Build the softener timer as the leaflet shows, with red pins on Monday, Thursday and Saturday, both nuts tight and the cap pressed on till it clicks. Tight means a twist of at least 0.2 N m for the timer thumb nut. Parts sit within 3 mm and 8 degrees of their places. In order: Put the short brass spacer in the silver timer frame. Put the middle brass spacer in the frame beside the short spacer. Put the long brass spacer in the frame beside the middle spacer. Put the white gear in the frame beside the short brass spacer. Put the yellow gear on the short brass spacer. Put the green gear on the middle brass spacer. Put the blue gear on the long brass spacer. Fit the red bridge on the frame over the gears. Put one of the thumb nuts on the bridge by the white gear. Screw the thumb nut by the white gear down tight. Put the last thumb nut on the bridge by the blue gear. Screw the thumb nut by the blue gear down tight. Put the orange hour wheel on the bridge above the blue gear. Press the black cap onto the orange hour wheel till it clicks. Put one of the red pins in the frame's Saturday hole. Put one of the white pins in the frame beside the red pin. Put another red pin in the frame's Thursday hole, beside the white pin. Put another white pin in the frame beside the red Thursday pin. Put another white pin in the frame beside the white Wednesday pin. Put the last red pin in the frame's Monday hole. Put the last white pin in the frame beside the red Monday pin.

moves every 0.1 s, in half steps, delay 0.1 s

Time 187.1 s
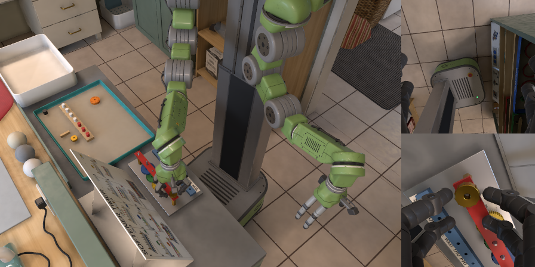C551 R483758404500600500403500477032t518476647i518524646m482524646r482476646e487699481 L601749381500600500414500449126t518574647i518426647m482426647r482574647e573709449

R500498503500502500500t500505500i500496500m500495500r500504500
R500496503500504500500t500505500i500496500r500504500
R502498504500506500500t500505500i500496500m500496500r500504500
R503498502500514500500t500500499i500496500m500495500r500504500
R507498503500550500500t500501499i500498500m500499500r500501500
R513498503500588500500t500505498i500495498m500496498r500504498
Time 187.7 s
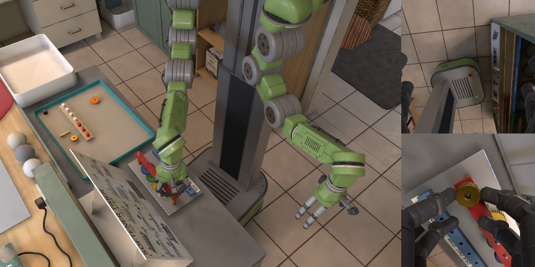C551 R484758403500600500402500482024t518481647i518520647m482519646r482481646e488699481 L601749381500600500414500449126t518574647i518426647m482426647r482574647e573709449

R517500501500610500500t500509498i500490497m500492497r500508497
R517500495499614502500t500510497i500487496m500489496r500511496
R513498493499614502500i500488496
R512498492500614500500t500510497i500487496m500494498r500506498
R509498489498614499500
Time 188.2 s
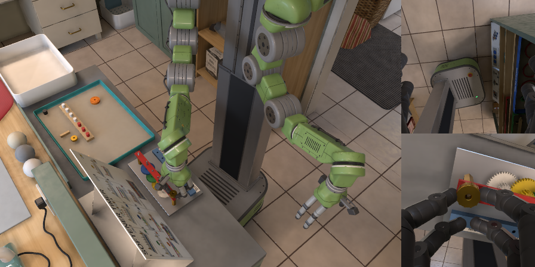C551 R487758402499600500425499566019t518483646i518518646m482508643r482491643e489702479 L601749381500600500414500449126t518574647i518426647m482426647r482574647e573709449

R506498487498614499500
R503498487500616500500
R500498487500616500500
R496500486499614502500
R492500488499614502500
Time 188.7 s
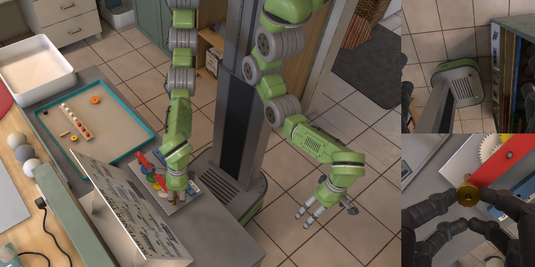C551 R489758398500600500517500599019t518483647i518518646m482507642r482493642e490703475 L601749381500600500414500449126t518574647i518426647m482426647r482574647e573709449

R490498490500614500500
R488498493500614500500
R485500496500614500500
R484500497498614499500
R483498502498614499500t501509497i500488496m500499500r500501500
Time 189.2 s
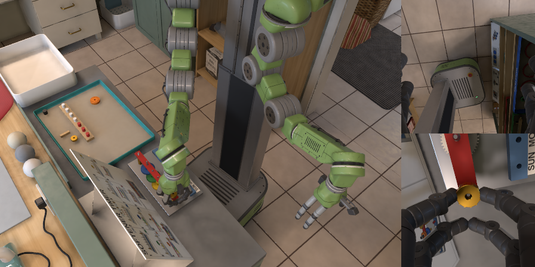C551 R486758395500600501593500538019t518483647i518518646m482507642r482493642e488703472 L601749380500600500414500449126t518574647i518426647m482426647r482574647e573709449

R483498505500616500500
R484500507500616500500
R486500512499614502500t500508497i500489496m500500501r500501500
R489498514499614502500i500490497r500499501
R490500515500614500500t500507497i500491497m500502500
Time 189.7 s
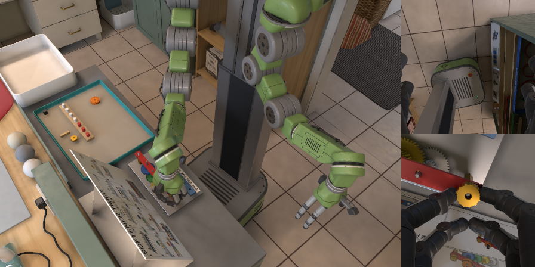C551 R481758395500600500581500441019t519483647i518518646m482507643r482492643e486706472 L601749381500600500414500449126t518574647i518426647m482426647r482574647e573709449

R493500518500614500500i500492497m500502500r500498500
R497500520500614500500t500507498i500494498m500503501r500497501
R499500520500614500500t500508497i500492497m500501500r500499500
R501498518500608500500t500510497i500488496m500497499r500503499
R503498512500570500500t500510496m500496498r500504498
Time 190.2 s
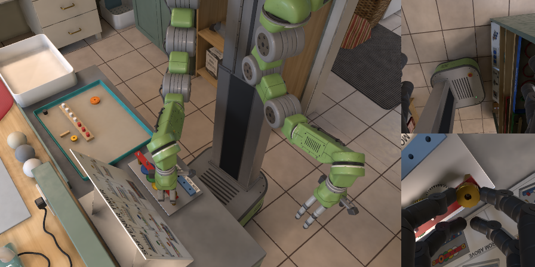C551 R480758399500600500493500400020t518483647i518518646m482510644r482490644e486710475 L601749381500600500414500449126t518574647i518426647m482426647r482574647e573709449

R502500507500528500500
hold
hold
R499498502500494500500t500507498i500491497
R500498500500486500500t500503499i500497499m500499500r500501500
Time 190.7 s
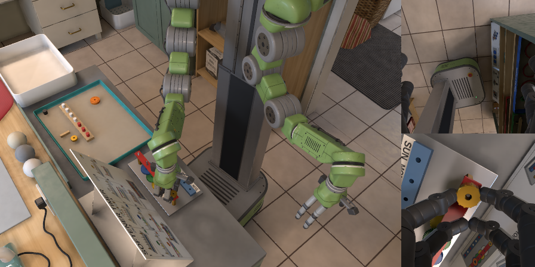C551 R480759401500600500462500407019t518483646i518518646m482507643r482493642e486711476 L601749381500600500414500449126t518574647i518426647m482426647r482574647e573709449

R498496496500466500500t500499500i500501500m500501500r500499500
R498492493500442500500t500499500i500501500m500502500r500498500
R498490490499416502500t500498500i500502500m500503500r500497500
R500488487498400499500t500498500i500502500m500503500r500497500
R506490487498392499500t500495499i500505500m500508501r500492501
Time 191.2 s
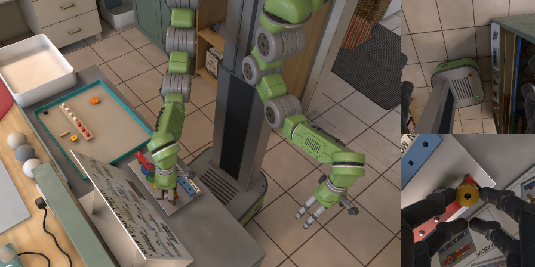C551 R480758399500600500501500400024t518480647i518520646m482508643r482491642e486709475 L601749380500600500414500449126t518574647i518426647m482426647r482574647e573709449

R507494488500388500500t500495499m500511502r500490502
R510498490500388500500t500497500i500502500m500511503r500489503
R513498493500388500500m500508503r500492503
R515496494498388499500m500505502r500495502
R517496498498390499500m500503501r500497501
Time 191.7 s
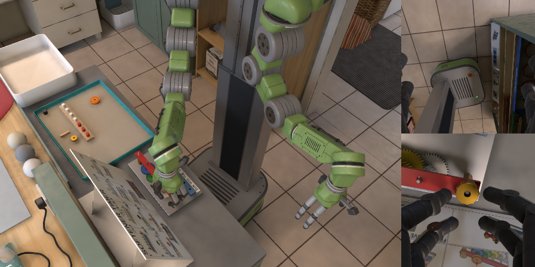C551 R482757395500600501584500446033t518475646i518524646m482521645r482479645e486704472 L601749381500600500414500449126t518574647i518426647m482426647r482574647e573709449

R516498503500390500500
R516498505499388502500
R517500508500388500500
R514500511500388500500
R513502513500388500500
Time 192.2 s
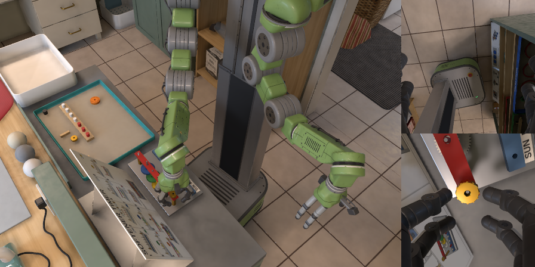C551 R486757395500600500591500540032t518476647i518524646m482523646r482477646e488703472 L601749381500600500414500449126t518574647i518426647m482426647r482574647e573709449

R512506517500388500500
R509508517500390500500
R505508519500396500500
R502504514500432500500
hold
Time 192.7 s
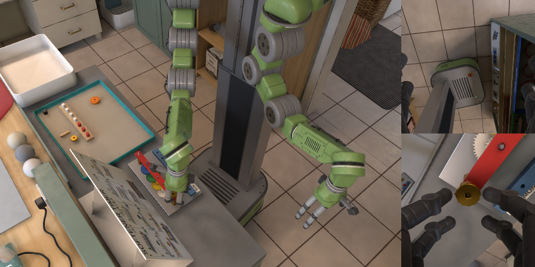C551 R489758398500600500518500598032t518476647i518524646m482523646r482477646e490704475 L601749381500600500414500449126t518574647i518426647m482426647r482574647e573709449

hold
hold
Rt500505500i500495500m500495500r500504500
R500498503500502500500
R500498503498506499500t500505500r500504500
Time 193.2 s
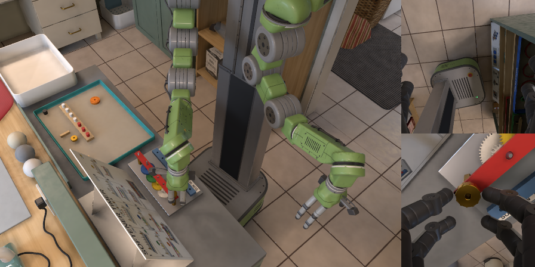C551 R489759399500600500506500600028t518478647i518522646m482522646r482478646e490704476 L601749380500600500414500449126t518574647i518426647m482426647r482574647e573709449

R499498502498514499500t500505500i500495500m500496500r500504500
R497500498500548500500t500501500i500498500m500499500r500501500
R495500491500586500500t500504498i500494498m500495498r500505498
R493498487500608500500t500508497i500490496m500490497r500509497
R489498488500612500500t500510496i500488495m500488496r500511496
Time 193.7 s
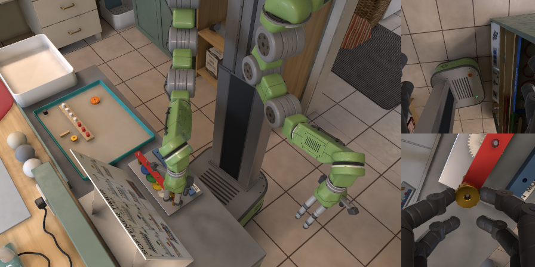C551 R488759397500600500547500588021t518481646i518518646m482516646r482483645e490704474 L601749381500600500414500449126t518574647i518426647m482426647r482574647e573709449

R486496492500612500500t500509497m500492497
R487496494499612502500t500510497i500486495m500494498r500506498
R484496497499614502500
R484496500500606500500
R490496502498568499500
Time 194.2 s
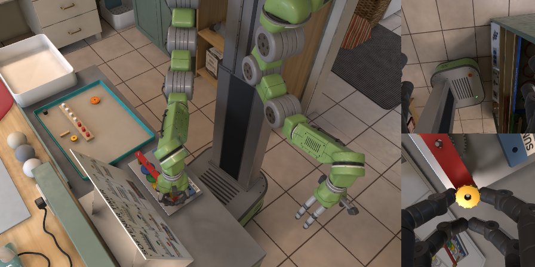C551 R485759395500600500600500508019t518483647i518518646m482506643r482492642e488704472 L601749381500600500414500449126t518574647i518426647m482426647r482574647e573709449

hold
R500496503500504500500
hold
hold
hold
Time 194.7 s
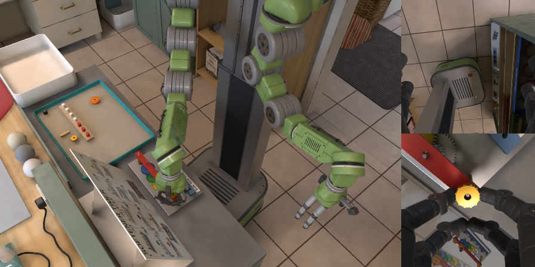C551 R484759395500600500599500488019t518482647i518518646m482506643r482492643e487704472 L601749381500600500414500449126t518574647i518426647m482426647r482574647e573709449

hold
Rt501516493i500478491m500490495r500510495
Rt501524488i500468483m500480488r500520488
R500498503500502500500t500525487i500466482m500479487r500521487
Rt500526487i500465482m500478487r500522488
Rm500479488
R500496503
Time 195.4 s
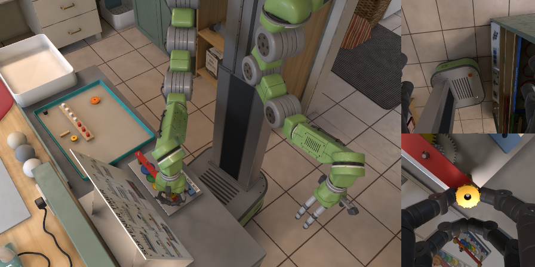C551 R484759395500600500599500487017t518483646i518517646m482504642r482494641e487704472 L601749381500600500414500449126t518574647i518426647m482426647r482574647e573709449

R500496503500504500500
R499496504500508500500
R496496505500520500500
R495496503500534500500
R493496505500542500500
